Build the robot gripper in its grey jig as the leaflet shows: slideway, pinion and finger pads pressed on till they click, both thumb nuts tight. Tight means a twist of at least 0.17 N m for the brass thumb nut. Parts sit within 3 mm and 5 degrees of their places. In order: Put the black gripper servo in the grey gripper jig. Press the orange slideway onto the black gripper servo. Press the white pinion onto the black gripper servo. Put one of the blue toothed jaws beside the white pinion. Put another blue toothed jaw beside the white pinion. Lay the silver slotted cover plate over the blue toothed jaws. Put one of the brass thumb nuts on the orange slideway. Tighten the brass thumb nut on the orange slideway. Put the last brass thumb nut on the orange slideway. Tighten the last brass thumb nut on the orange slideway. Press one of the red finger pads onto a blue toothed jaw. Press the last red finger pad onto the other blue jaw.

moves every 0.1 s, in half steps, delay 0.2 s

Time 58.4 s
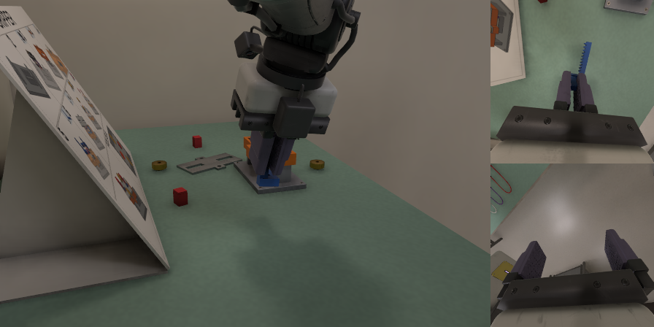C519 R601489399488599492515510598094e687453413 L505541379479594526595514528009e502481291

L520496609509500488500
L519504603510500485500
L516516586508500486500
L511526563505500488500
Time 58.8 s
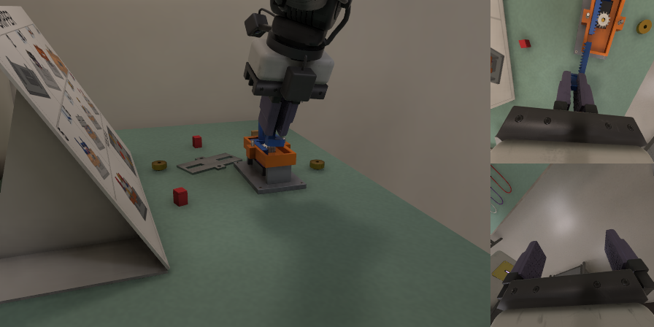C519 R601489399488599492515510598094e687453413 L508539403483594529595508530009e505479313

L506528534
L501526509e503506510
L499516498
hold
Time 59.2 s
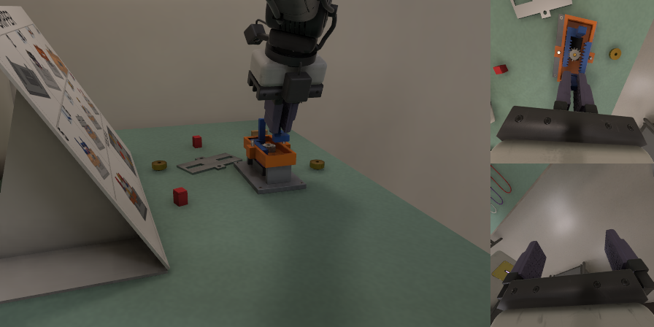C519 R601489399488599492515510598094e687453413 L511544415490594532595500530009e507481321

hold
L500500500
hold
L500504500502500499500
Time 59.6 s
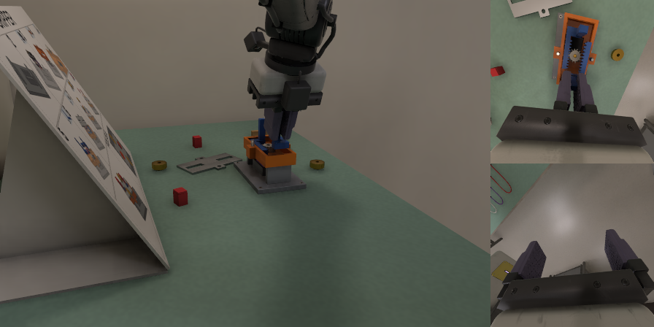C519 R601489399488599492515510598094e687453413 L510545415490594532595500530009e507481321

L500506500
L500508500
L500510500
L500510500
